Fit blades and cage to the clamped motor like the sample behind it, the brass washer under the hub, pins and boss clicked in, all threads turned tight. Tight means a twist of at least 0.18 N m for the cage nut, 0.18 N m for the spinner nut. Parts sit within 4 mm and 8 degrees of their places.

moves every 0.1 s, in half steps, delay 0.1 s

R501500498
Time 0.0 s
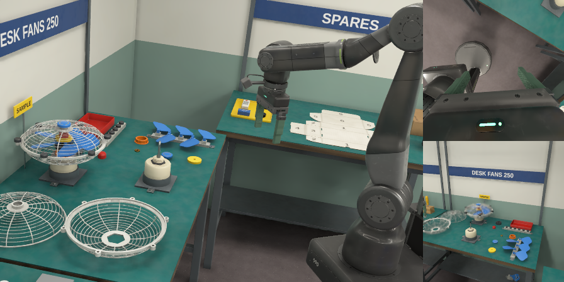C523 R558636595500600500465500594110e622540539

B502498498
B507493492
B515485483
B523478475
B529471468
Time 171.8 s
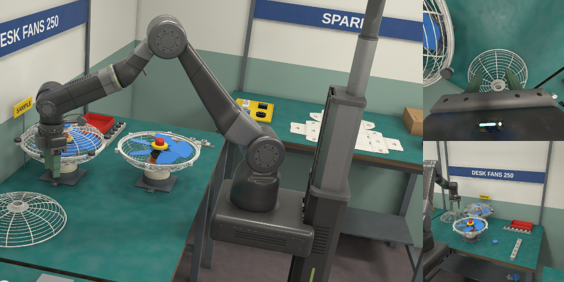C523 R403684589500600500560500420052e481572586

R422532432500492500500
R435528443499494502500
R452520456499494502500
R476508477
R494502495
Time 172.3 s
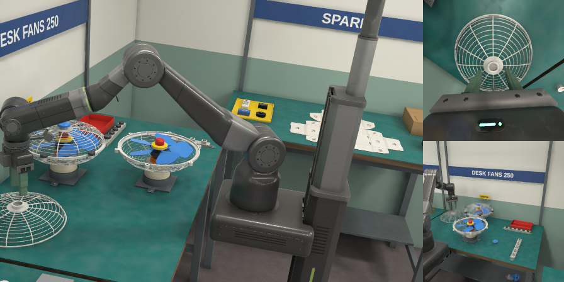C523 R385691573501600501565500424052e468590577

hold
hold
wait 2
R503496504
hold
hold
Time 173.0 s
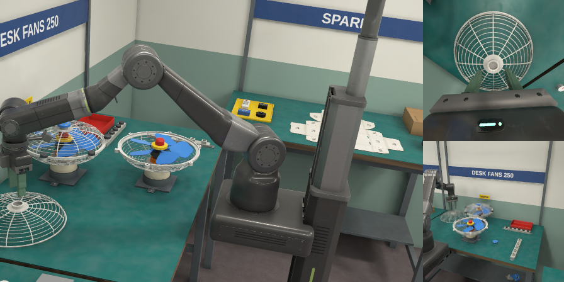C523 R385691574500600501565500424052e468591577

hold
R503518504
R503536504
R501548503
R501546503
R504538502
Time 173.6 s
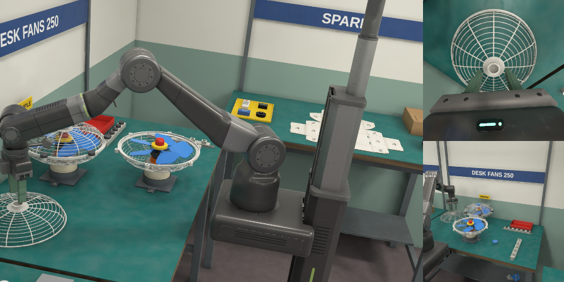C523 R385698574500600500565500424052e466594577

R504524502
R502512501
hold
hold
R502498501500500500460
R502498501500500500460
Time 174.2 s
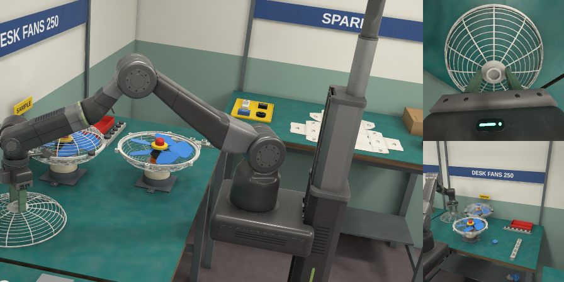C523 R385704574500600500565500424052e464597576

R502498501499500502460
R502498501499500502460
R503498504500500500467
hold
R502498501
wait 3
R509468500
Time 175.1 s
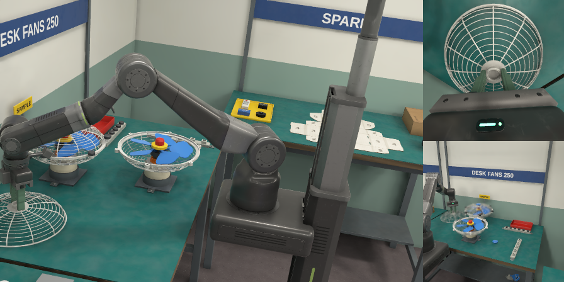C523 R385704574500600500565500424033e464597576

R521436502500498500500
R547416501500494500500
R571420502500492500500
R589428500500492500500
R600438501500490500500
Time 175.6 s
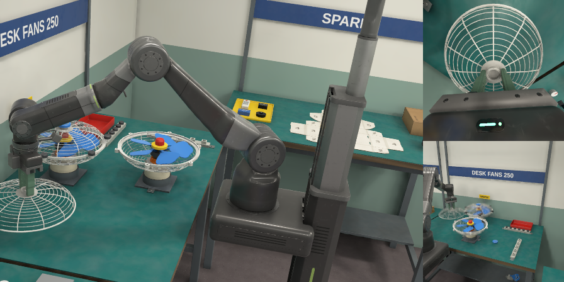C523 R394689574500600500568500426033e473583577

R605448501500490500500
R606456501500490500500
R607460500501490498500
R609462501501490498500
R610464508499490497500
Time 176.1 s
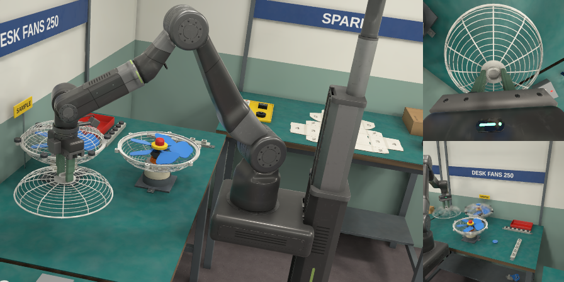C523 R421676574499600500574501433033e495561579

R609466514498490499500
R607466524500490500500
R605466536501490498500
R597466552501490498500
R588468566500488500500
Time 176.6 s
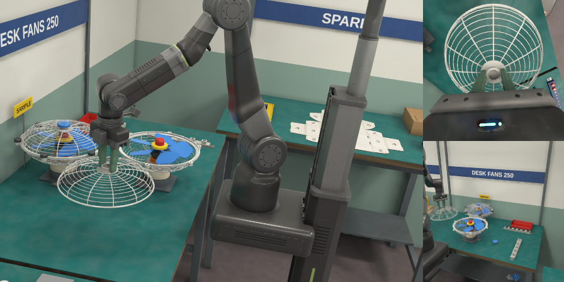C523 R450667578500600500580501440033e520547585

R574470579500488500500
R563472589501490498500
R549476600501490498500
R537480605500490500500
R525484611500490500500
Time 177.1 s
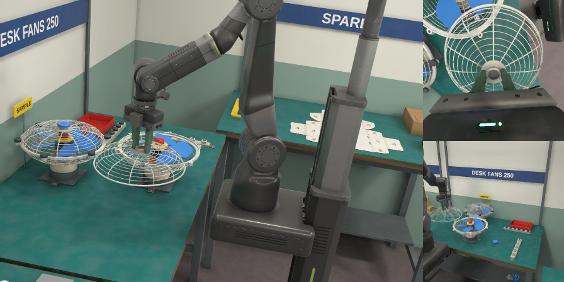C523 R469660600500600500586500449033e540541596

R519486614503490499500
R514488616503490499500
R512490615503490499500
R512494615501490498500
R513500614500488500500
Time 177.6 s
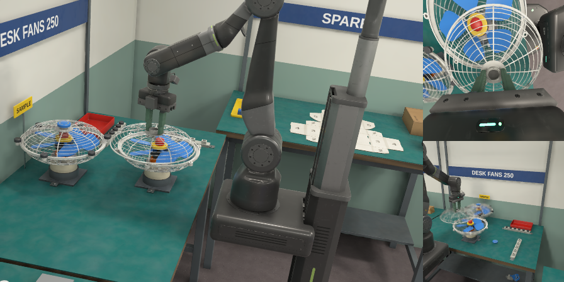C523 R475656630500600500591500458033e542541601

R511512608502490501500
R509526594503492499500
R506540559503494499500
R501544525
R500528504
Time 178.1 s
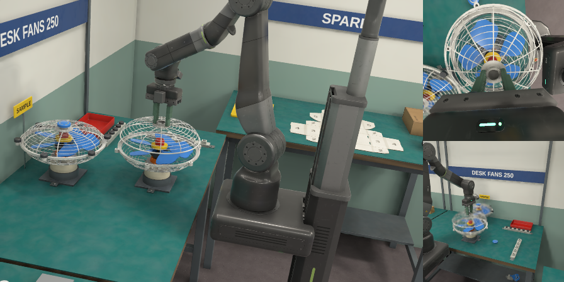C523 R478662655500600500594500466033e533543610

R500510500
hold
hold
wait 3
R499500497
hold
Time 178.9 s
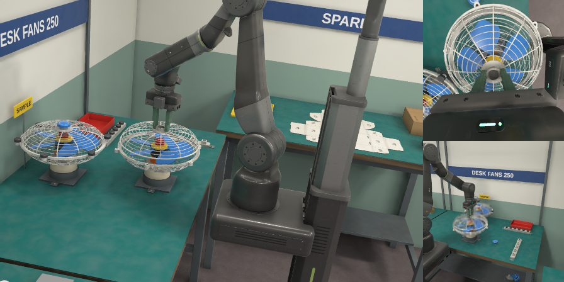C523 R478666655500600500594500466033e530544611

hold
hold
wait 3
R501512498
R501524498
R501524498
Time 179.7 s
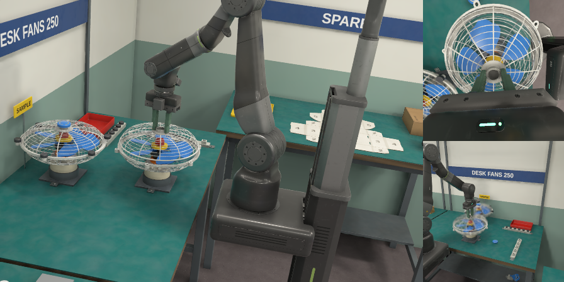C523 R478668655500600500594500466033e529544612

R503518499
R503510499
hold
hold
R501500498500498500513
hold
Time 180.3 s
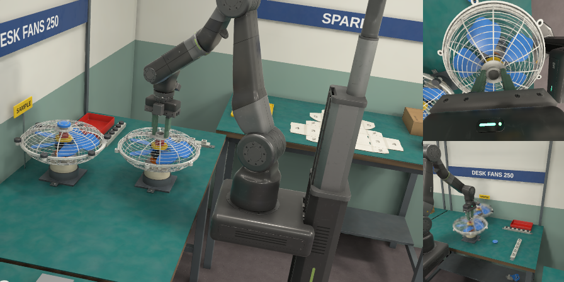C523 R478671655500600500594500466033e526546613

R501500498500500500500
hold
hold
hold
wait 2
R503478499
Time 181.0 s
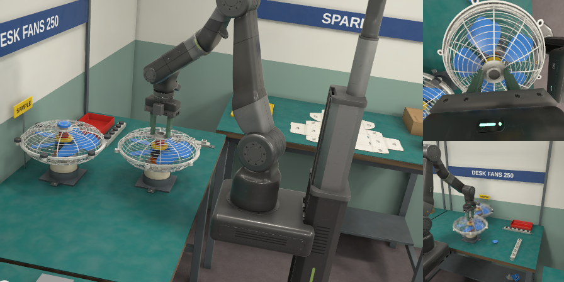C523 R478671655500600500594500467045e526546613

R503456499
R501448498
R500456500
R500474500
hold
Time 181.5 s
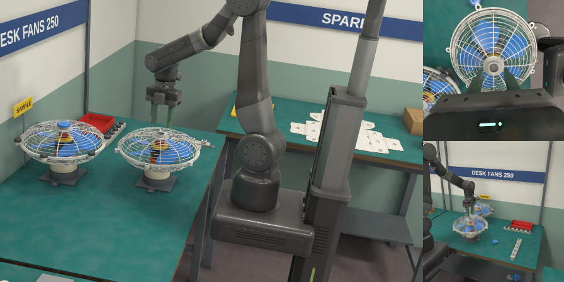C523 R478661655500600500594500467046e533543610

R501498498
hold
hold
B500492500
B500478500
B499463500
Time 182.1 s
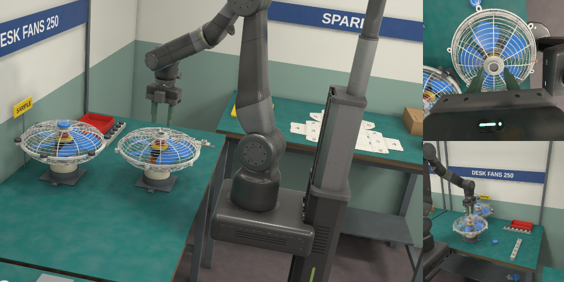C523 R478661656500600501594500467046e534543611

B499452500
B499445500
B499442500
B499444500
B500451500
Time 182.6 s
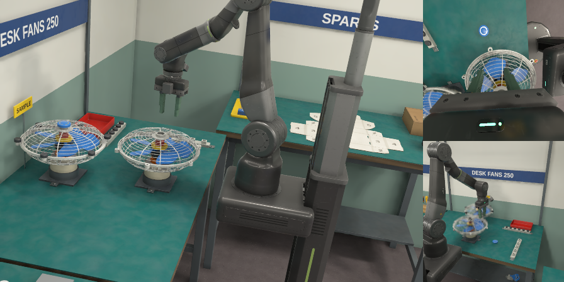C523 R483661684500600500594500467046e538543636

B500463499
B500477499
hold
hold
hold
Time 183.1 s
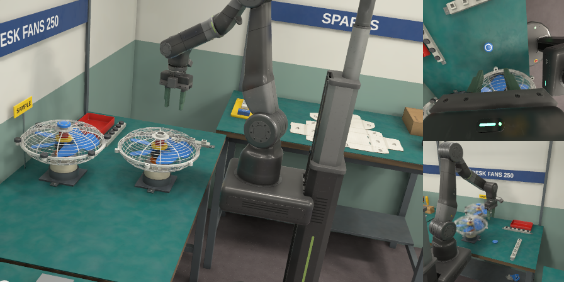C523 R485661699500600500594500466046e541543653

hold
hold
hold
hold
R497502501
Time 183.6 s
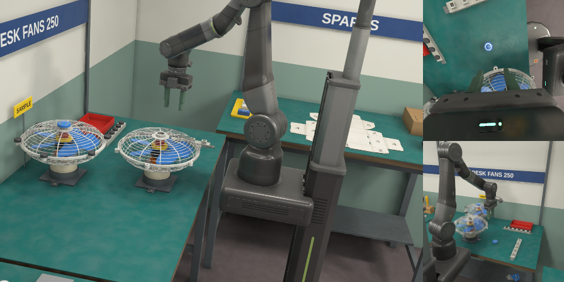C523 R485661698500600500594500466046e541543653

R479512507
R454524515
R432538524
R419544529500500500484
R416546530
